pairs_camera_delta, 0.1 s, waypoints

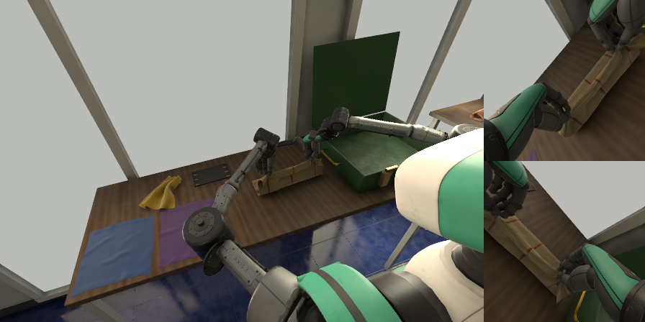R 282 -11 921, 15 83 54, -51 -40 76, 0, tips 17 43 123, 24 54 126, 4 50 124, -12 47 122, -27 48 110. L 105 45 879, 9 85 52, 2 52 -86, 0, tips 17 -45 122, 22 -57 125, 5 -53 124, -13 -51 122, -27 -53 110. Base. Camera 700, -8 -77 -63

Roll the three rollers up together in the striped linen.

R: position x=-7 y=-9 z=+24 rotation rx=-2.1 ry=+0.8 rz=-0.7 thumb thumb_x=+1 thumb_y=+23 thumb_z=-11 index index_x=-4 index_y=-17 index_z=-7 middle middle_x=+1 middle_y=-7 middle_z=-4 ring ring_x=+0 ring_y=+0 ring_z=+0 little little_x=+0 little_y=+0 little_z=+0 | L: position x=-7 y=-10 z=+24 rotation rx=-1.8 ry=+0.2 rz=-0.2 grip=+1 thumb thumb_x=+2 thumb_y=-19 thumb_z=-10 index index_x=-2 index_y=+16 index_z=-6 middle middle_x=+0 middle_y=+4 middle_z=-2 ring ring_x=+0 ring_y=+0 ring_z=+0 little little_x=+0 little_y=+0 little_z=+0 | base forward=+0 left=+0 turn_left=+0.0
